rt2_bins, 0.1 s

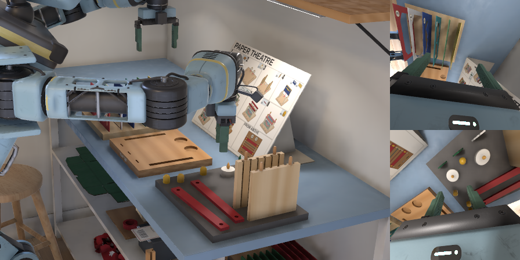R 594 -218 891, -1 -1 -100, -28 -96 1, 56. L 589 290 1027, 0 -1 -100, 100 7 0, 110. Base. Camera -75 -1633 1535, 36 86 -36, 93 -37 3

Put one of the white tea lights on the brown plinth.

0 132 128 119 128 128 128 126 128 128 128 128 128 128 0 128 128 128
